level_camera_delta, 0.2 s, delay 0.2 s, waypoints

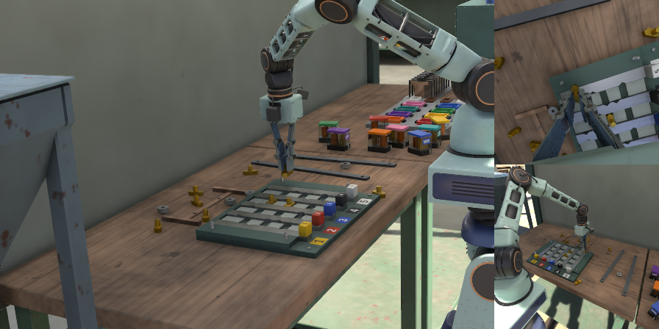R 67 565 1904, 3 100 7, 84 1 -54, 12. Base. Camera 1539, -2 28 96, 100 6 0

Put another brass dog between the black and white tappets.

R530515430502496497488 B500500500
